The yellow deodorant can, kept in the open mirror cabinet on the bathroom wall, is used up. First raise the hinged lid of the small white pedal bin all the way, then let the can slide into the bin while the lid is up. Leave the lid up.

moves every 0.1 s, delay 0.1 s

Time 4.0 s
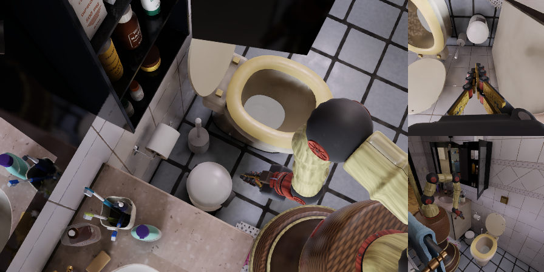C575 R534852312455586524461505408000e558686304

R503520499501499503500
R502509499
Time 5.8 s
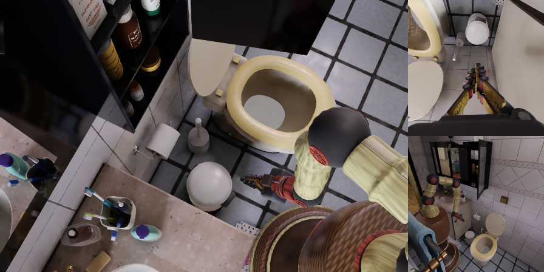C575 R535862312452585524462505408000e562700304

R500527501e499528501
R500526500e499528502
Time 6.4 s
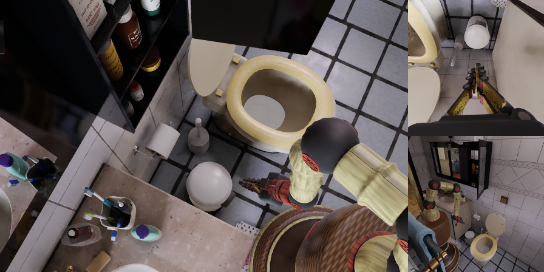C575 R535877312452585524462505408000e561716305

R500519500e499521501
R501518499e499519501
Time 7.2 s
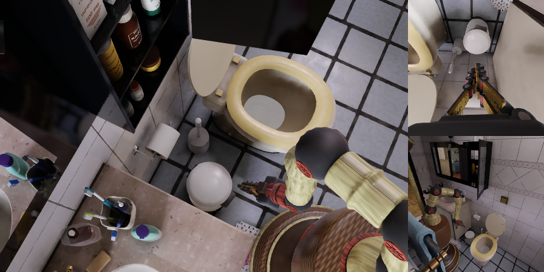C575 R535894312452585524462505408000e561732305

R501513500e500515500
R501507500e501509499
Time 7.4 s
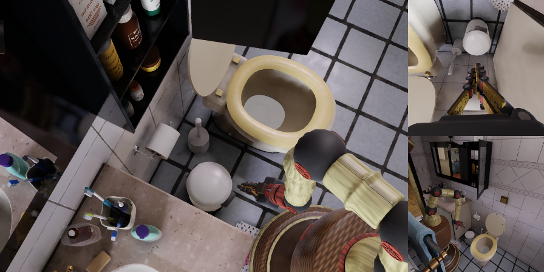C575 R535896312452585524462505408000e561735305

Re501503499
hold
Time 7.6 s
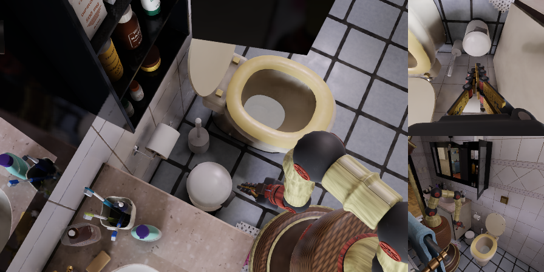C575 R535899312452585524462505408000e562737304

hold
hold
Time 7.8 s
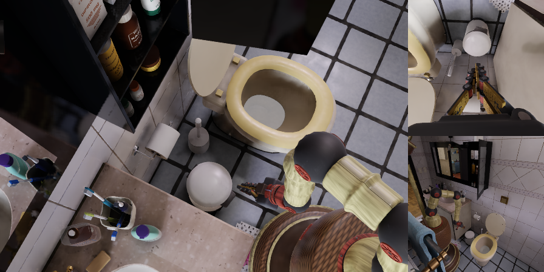C575 R535899312452584524462505408000e562737304

R500512498500498501500
R501526496500497502500
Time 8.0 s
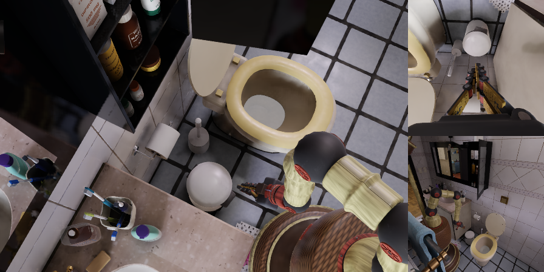C575 R535899312452584524462505408000e562737304

R502540493500496504500
R503548493500495505500
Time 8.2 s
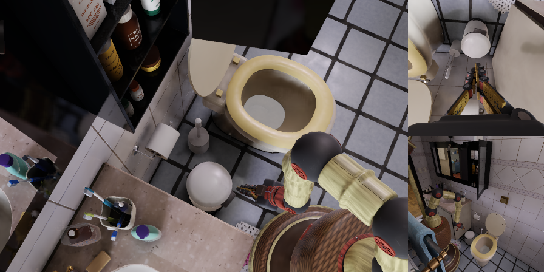C575 R535907311450584523464504407000e562743306

R505553492500495505500
R505554493501495505500
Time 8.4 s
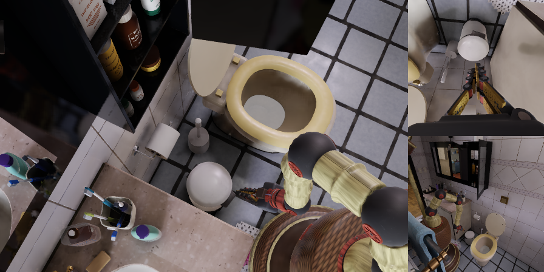C575 R536918309446582521468503405000e562755309

R505554493501496505500
R505554494500496504500
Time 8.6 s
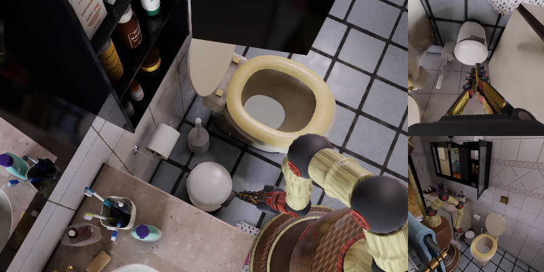C575 R536929308442579519471502404000e565769312

R504554495500497503500
R503554496499497503500
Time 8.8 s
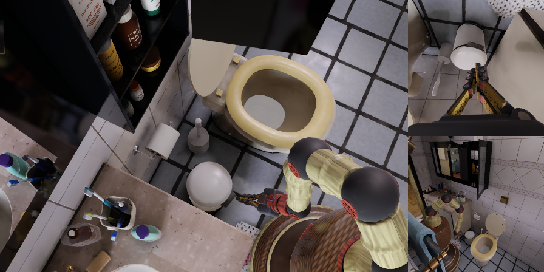C575 R537941307440578517474501404000e567782313

R503553497
R503551499
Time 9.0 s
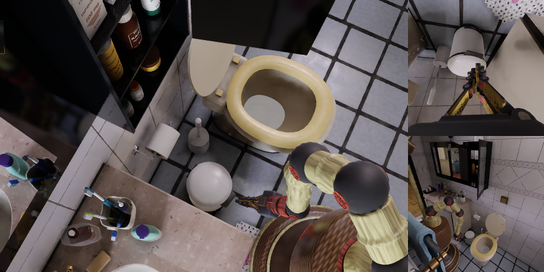C575 R537953306437576516476500403000e570795313

R502548499
R501544499
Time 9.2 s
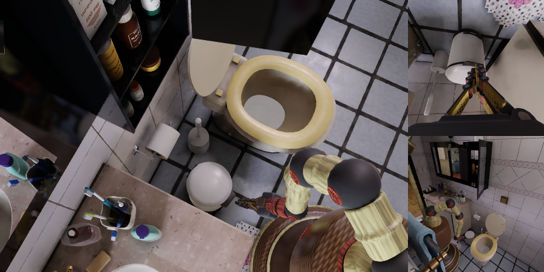C575 R538964306437576515476499403000e573806312

R500538499500499500500
R498532501
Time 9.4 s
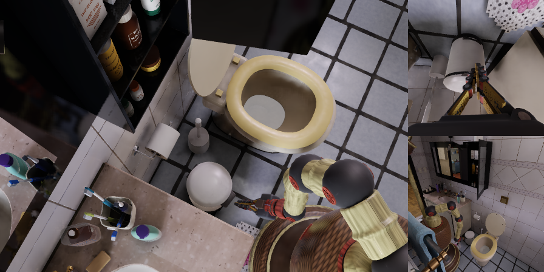C575 R538973306437576515476499403000e574816310

R495524505501500501500
R492516507501500503500
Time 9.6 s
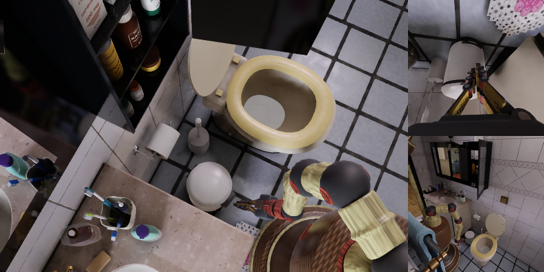C575 R537980307436576515477499403000e575823308

R490507508501500503500
R490500508501500503500
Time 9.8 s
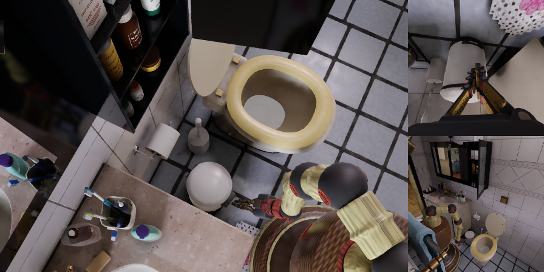C575 R535983308434574515477499403000e576828307

R492492506501500502500
R496487503
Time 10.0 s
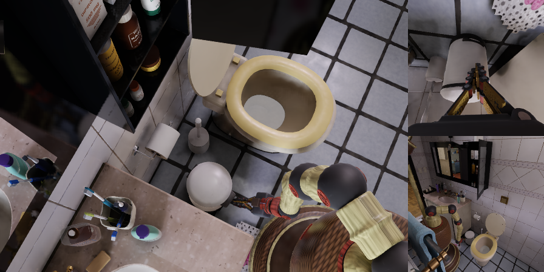C575 R533983310433573516477500403000e576829306

R498482502500501501500
R499480500
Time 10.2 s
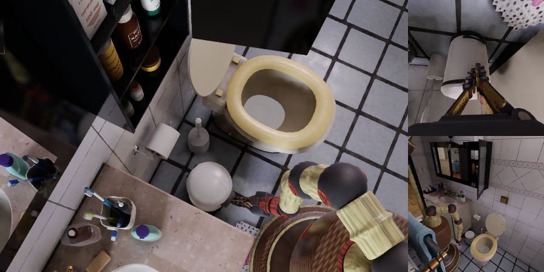C575 R532980310433572516477500403000e575827307

R498475502
R497470503
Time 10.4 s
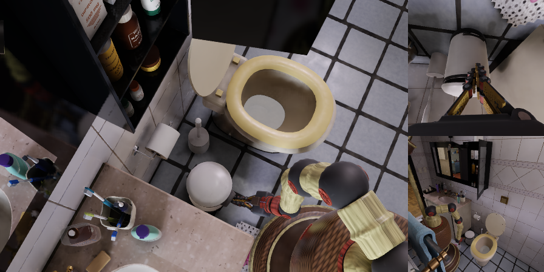C575 R532976310433572516476499403000e574824308

R493464506501500501500
R490459508
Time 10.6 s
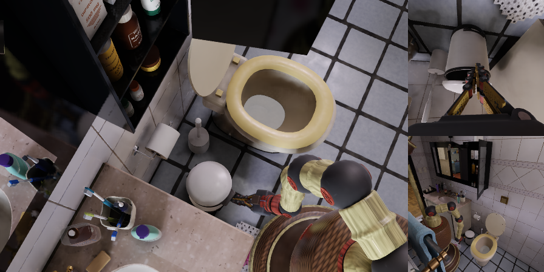C575 R532970311433572516476499403000e573818310

R486458511
R483459513
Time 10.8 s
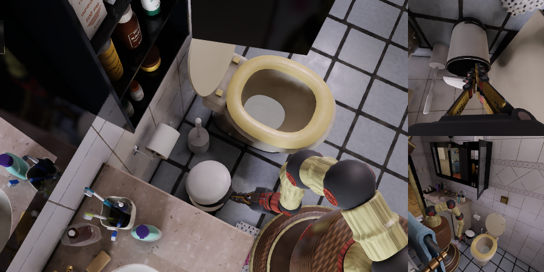C575 R530961313433572517476500403000e571810312

R479460516
R476462518500500501500
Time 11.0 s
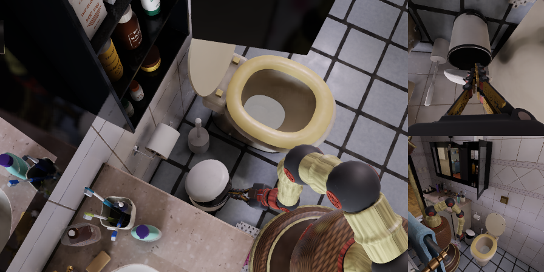C575 R526953315433572517476500403000e568801313

R474465520
R472468522500501501500
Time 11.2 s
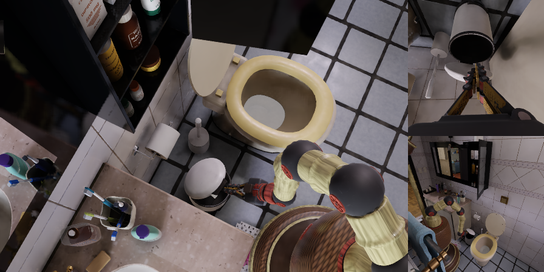C575 R521945319432572517476500403000e565793314

R470471524
R468474525
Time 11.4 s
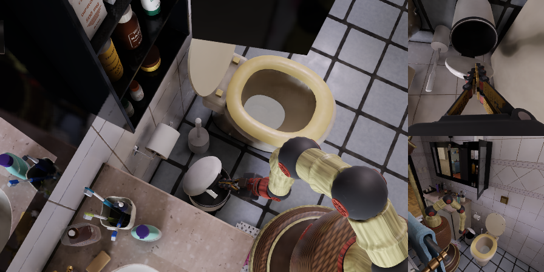C575 R515939323432571517475500403000e562787314

R467478525
R467482526500500501500
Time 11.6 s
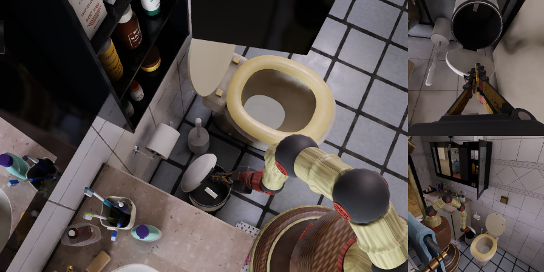C575 R509934329432571518475500403000e559782315

R471487522
R476490519
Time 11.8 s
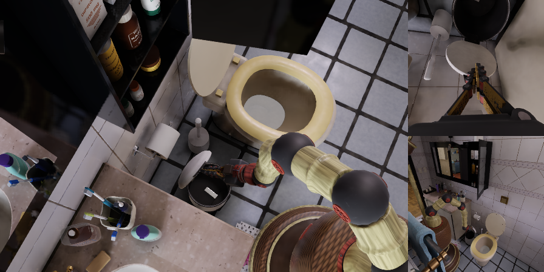C575 R502931334432571518475500403000e556778315

R481492515
R484495512
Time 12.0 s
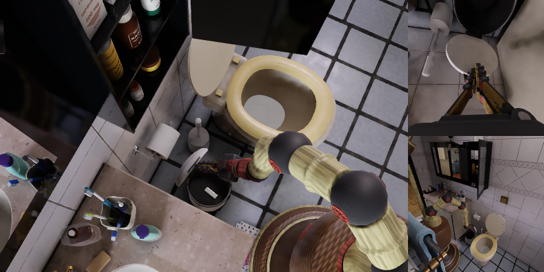C575 R497930338432571517475500403000e554777315

R487497510
R490497508
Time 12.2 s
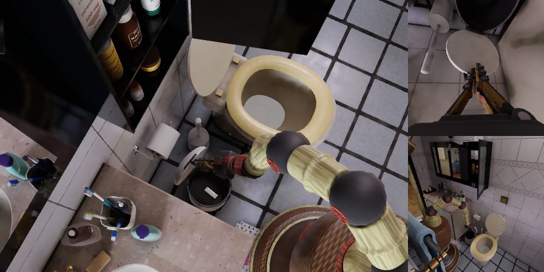C575 R493929340432571517475500403000e553777316

R492497507
R494498505
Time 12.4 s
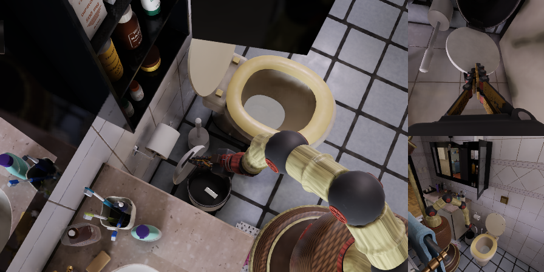C575 R491929342432571518475500403000e552777316

R497499503500501500500
hold
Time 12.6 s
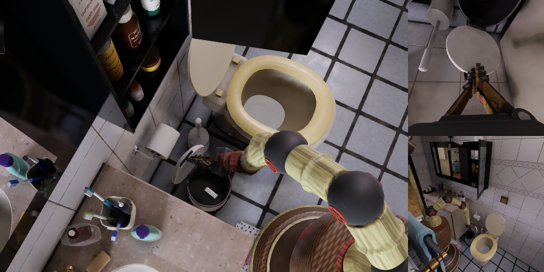C575 R490929343432571518475500403000e552777316

R499498501
hold
R500497500
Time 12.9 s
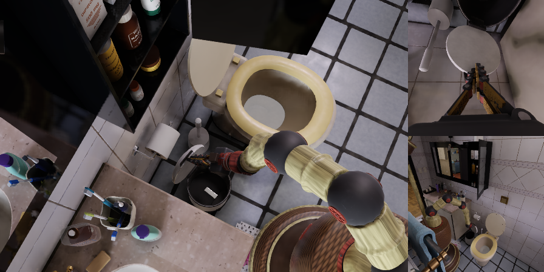C575 R490929343432571518474499403000e552777316

R508493494
R516487488501500501500
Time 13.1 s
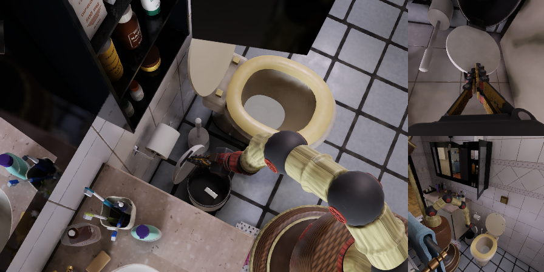C575 R491929342432571518474499403000e552777316

R527477480500500502500
R531467476
